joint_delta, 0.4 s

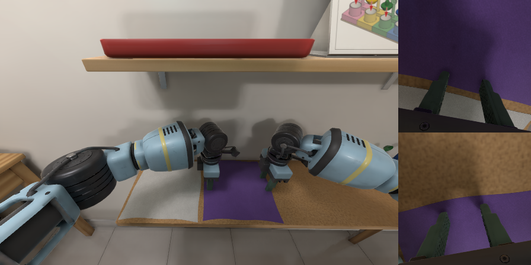R joints 110 47 -79 99 -100 92 -39, 544 -252 25, 1 0 -100, -100 0 -1, 44. L joints 115 3 -85 73 80 -92 -21, 548 -38 24, 0 0 -100, -100 1 0, 44. Torso joints 293. Base. Head 0 34. Camera 237 0 462, 82 0 -57, 0 -100 0

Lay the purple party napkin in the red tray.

R489496496494490489498500 L489499495496491509498500 B500500500
